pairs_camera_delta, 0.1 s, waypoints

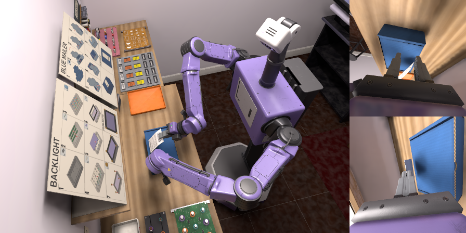R -62 94 1171, -74 31 60, 67 31 67, 0. L -72 210 1121, -4 19 98, -97 21 -8, 35. Base. Camera 1184, -6 -57 -82

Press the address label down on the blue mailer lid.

R: position x=+6 y=+16 z=+23 rotation rx=+0.0 ry=-0.1 rz=-0.1 grip=-1 | L: position x=-14 y=-39 z=+37 | base forward=+0 left=+0 turn_left=+0.0
